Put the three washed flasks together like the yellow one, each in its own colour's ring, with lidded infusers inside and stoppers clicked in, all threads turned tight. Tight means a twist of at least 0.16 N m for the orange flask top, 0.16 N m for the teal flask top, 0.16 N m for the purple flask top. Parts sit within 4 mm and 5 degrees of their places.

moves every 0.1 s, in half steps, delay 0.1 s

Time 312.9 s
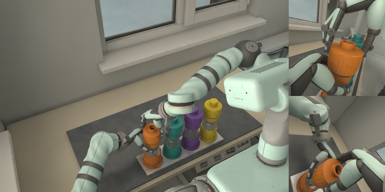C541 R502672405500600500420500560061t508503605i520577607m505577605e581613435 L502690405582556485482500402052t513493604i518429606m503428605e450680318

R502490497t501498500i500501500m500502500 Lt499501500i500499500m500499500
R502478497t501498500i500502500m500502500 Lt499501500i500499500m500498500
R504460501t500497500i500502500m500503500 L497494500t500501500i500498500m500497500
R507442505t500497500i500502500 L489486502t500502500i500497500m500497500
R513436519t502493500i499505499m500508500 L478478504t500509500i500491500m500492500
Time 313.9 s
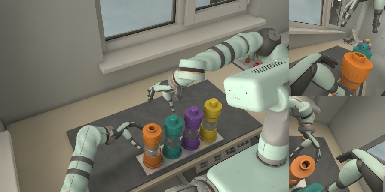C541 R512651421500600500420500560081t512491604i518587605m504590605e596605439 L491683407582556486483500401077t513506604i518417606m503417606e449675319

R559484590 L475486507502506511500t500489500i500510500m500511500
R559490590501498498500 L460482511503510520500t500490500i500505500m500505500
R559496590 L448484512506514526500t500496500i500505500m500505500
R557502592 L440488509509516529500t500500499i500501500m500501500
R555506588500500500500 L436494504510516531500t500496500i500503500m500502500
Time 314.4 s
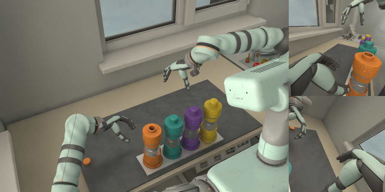C541 R527649446500600500419500559081t512490603i518587605m504590605e618609447 L480680410570569481474500404050t513492605i518430605m503429605e447670325

R551510577 L438502498510516531500t500499500m500502500
R539512559 L441508493510518531500t500496500i500503500
R527512538 L444514490511518530500t500490499i500507499m500504499
R516508519 L445520488514518529500t500499500i500499500m500501500
L449526486514518529500t500502500i500498500
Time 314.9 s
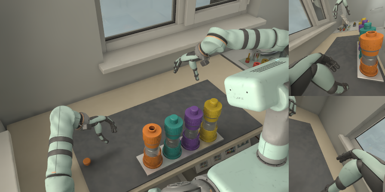C541 R537653463500600500419500559081t512490603i518587605m504590605e631615450 L461683409544587480458500409040t513486604i518435605m503432605e446665329

L452530485514518529500
R501496498 L453534484515518528500t500503500
L454540485516518526500
L456544486518518527500
L459546488517516524500
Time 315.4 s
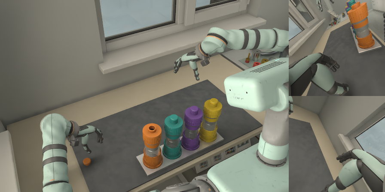C541 R537653464500600500419500559081t512490603i518587605m504590605e631615450 L446694405517598488443500418045t513490604i518432605m503432605e446669327

L465546490515514520500
L471540492513512516500
L482532495508510513500
L490518497506506509500e508522506
L498504499
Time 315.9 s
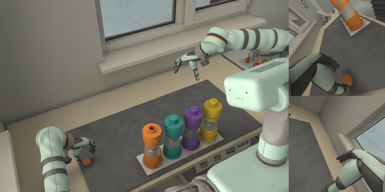C541 R537653464500600500419500559081t512490603i518587605m504590605e631615450 L437706404501600499433500425046t513490604i518432605m503432605e449676324

R504498498500498500500 L501498498
hold
hold
L506504499
L509512501t500497500i500503500m500503500
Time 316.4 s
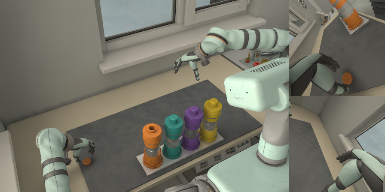C541 R537653464500600500418500558081t512490603i518587605m504590605e631615450 L437706404500600500433500426046t513490604i518432605m503432605e449678324

L506518502t500494500i500505500m500505500
L503522500i500505500
L503520500t500495500i500505500m500505500
L503514500t500496500i500505500m500505500
L504506498t500496500i500505500m500505500
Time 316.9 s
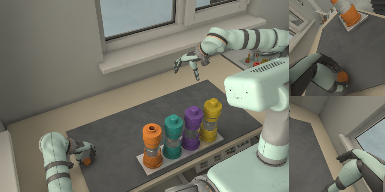C541 R537653464500600500419500558081t512490603i518587605m504590605e631615450 L437713404500600500433500426034t513484604i518438605m503438605e451681324

L504502498t500496500i500505500m500505500
Lt500496500i500505500m500505500
Lt500501500i500502500m500505500
Lt500499500m501500500
Lt500494499i500503499m500500499
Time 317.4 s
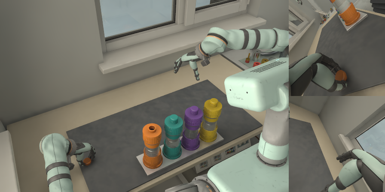C541 R538653464500600500419500558081t512490603i518587605m504590605e631615450 L438714404500600500433500426026t513482605i518443605m503444606e451682324

Lt501489498i500505499m500501499
Lm500502499
Lt501490498i499506499m500504499
L501486498i499507498
L503472500
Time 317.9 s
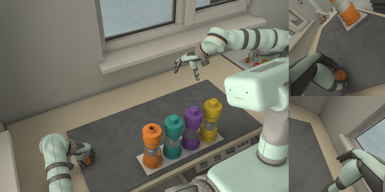C541 R537653464500600500419500558081t512490603i518587605m504590605e631615450 L437713404500600500433500426024t513480604i518443605m503443605e451682324

L504452501
L507432500
L517414504
L526406508
L537408509
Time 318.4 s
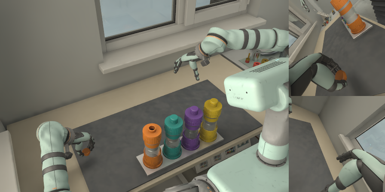C541 R537653464500600500419500558081t512490603i518587605m504590605e631615450 L439697405500600500433500426024t513480604i518443605m503444605e448674325

L548412512
L557418513
L564422513e495472524
L571428511e497472522
L577436508e497468522
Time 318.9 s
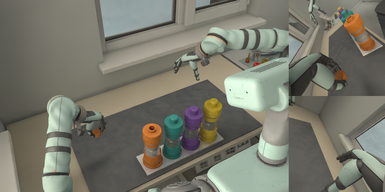C541 R537653464500600500419500558081t512490603i518587605m504590605e631615450 L454674409499600500433500426024t513480604i518443605m503444605e445662328

L584440503e498472520
L586446500
L588454496
L592462491
L595470487
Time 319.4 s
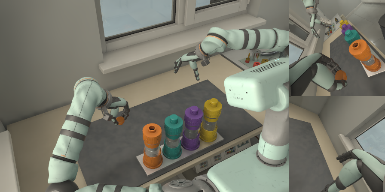C541 R538653464500600500418500558081t512490603i518587605m504590605e631615450 L477660409499600500433499425024t513480604i518443605m503444605e445654333

L595478484
L588490484
L575502484
L551508490e504510522
L531506495t499490498i500506499
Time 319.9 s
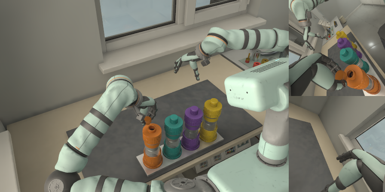C541 R538653464500600500419500558081t512490603i518587605m504590605e631615450 L500658405499600500433499425024t513480604i518443605m503444605e445649338

L516502499
hold
hold
hold
hold
L501498498
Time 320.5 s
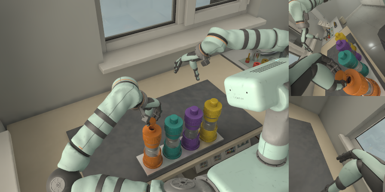C541 R538653464500600500419500558081t512490603i518587605m504590605e631615450 L502659405500600500433500426024t512480604i518443605m503444605e446650340

hold
L501498498t501490498
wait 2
L502502497502500497500
L502508497502500494500
L502512497
L502516497
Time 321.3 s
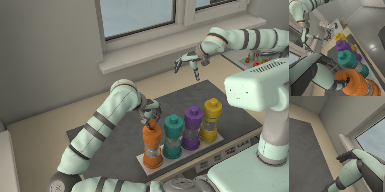C541 R538653464500600500418500558081t512490603i518587605m504590605e631615450 L502661405503600501433502426024t512480604i518443605m503444605e445652338

L502516497
L501514498
L503510500
L503506500t502490498
hold
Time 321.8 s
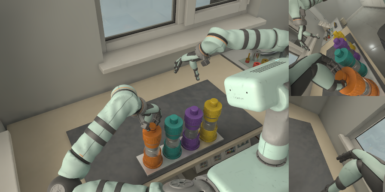C541 R538653464500600500419500558081t512490603i518587605m504590605e631615450 L502665405503600501433502426024t512480604i518443605m503444605e445655337

hold
Lt502486497i499509498m500504499
L501500498t503471489i499519493m501509496
L502506497t506458477i499528486m501515493
L502510497t506456474i499531484m501516493
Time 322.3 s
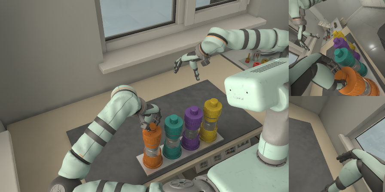C541 R538653464500600500419500558081t512490603i518587605m504590605e631615450 L502665405503600501433502426022t513479604i518444605m503444605e445655337

L501514498t507456474i499531484m501517493
L501520498
L501522498500500500500
L500524500
L500524500
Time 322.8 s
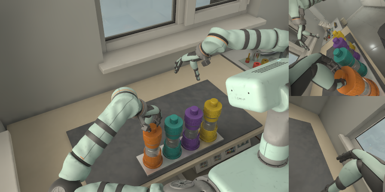C541 R538653463500600500418500558081t512490603i518587605m504590605e631615450 L502666405503600502433503425021t513478604i518444605m504444604e445656337

L500524500
hold
L500522500
L500514500
L500506497
L501500498
L501492498
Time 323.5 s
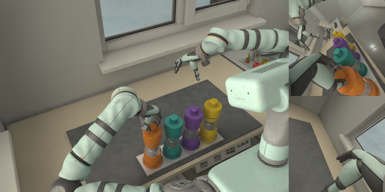C541 R538653464500600500419500558081t512490603i518587605m504590605e631615450 L502666405503600502433503426021t513478604i518444605m504444604e445656337

L502488497
L502486497
hold
hold
hold
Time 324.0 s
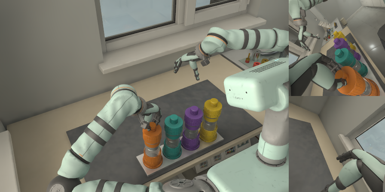C541 R538653464500600500419500558081t512490603i518587605m504590605e631615450 L502664405503600501433503426021t514478604i518445605m504445605e445654337

hold
L503500500t504460479i499527488m500514494
L504504498t502466485i499522491m499512496
L502502497t501473490i499518494m499509497
Lt501482495i499512497m500506498
Lt501494499i499504499m501503499
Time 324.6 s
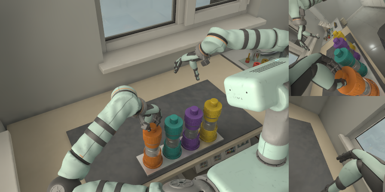C541 R538653464500600500419500558081t512490603i518587605m504590605e631615450 L502665405503600501433503426022t513479604i519444605m503444605e445655337

Lt501500500i499500500m501500500
Lt501500500i500499500m501499500
Lt501500500i500498500m501498500
L503486500t500501499i500498499m501497499
L502472501t500505499i500494499m500494499
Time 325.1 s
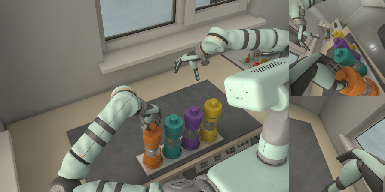C541 R538653464500600500419500558081t512490603i518587605m504590605e631615450 L502665405503600501433503426027t514482605i518442606m504442605e445655337

L499460509500498500500t500510499i500489500m500489500
L497454522500494500500t499503500i500496500m499496500e505478531
L490456549499490502500t499505500i500494500m499494500e510480551
L484462574499486502500t499508500i500491500m499491500e515480565
L480472591500484503500t500513500i500485500m500485500e521486571
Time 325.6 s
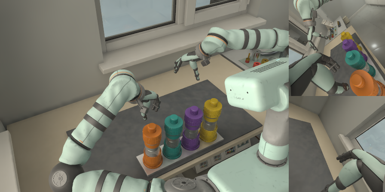C541 R538653463500600500419500558081t512490603i518587605m504590605e631615450 L500654413502600500437502422043t513489604i518433605m503433605e446649344

L476482596500482503500t500516500i500483500m500483500e525492572
L478494590500484503500t500516499i500486499m500484500e527498566
L482502578500488503500i500491499e526502557
L488506555500490503500e520506541
L492508531
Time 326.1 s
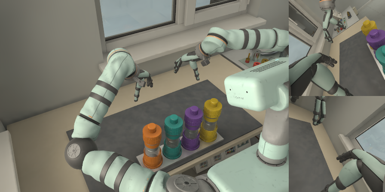C541 R538653464500600500419500558081t512490603i518587605m504590605e631615450 L494652437501600499448499414081t512510603i518411604m503411605e453646361

L496504512
hold
hold
L502496497502498501500
hold
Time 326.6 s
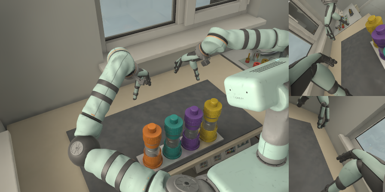C541 R538653464500600500419500558081t512490603i518587605m504590605e631615450 L493654440500600499450500413081t512511603i518412605m503410605e454647364

hold
L501498498
hold
hold
hold
